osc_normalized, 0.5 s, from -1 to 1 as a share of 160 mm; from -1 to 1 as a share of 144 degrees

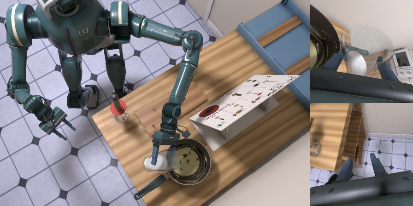R 493 -39 90, 39 48 -78, 77 -64 -1, 45. L 644 367 164, 90 -22 -38, 11 -73 67, 82. Base. Camera 806 316 1331, -33 3 -94, 4 100 1

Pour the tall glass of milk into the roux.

[0.000, 0.000, 0.000, 0.000, 0.000, 0.000, 0.18, 0.007, 0.039, -0.066, -0.127, -0.008, 0.001, -0.35, 0.000, 0.000, 0.000]
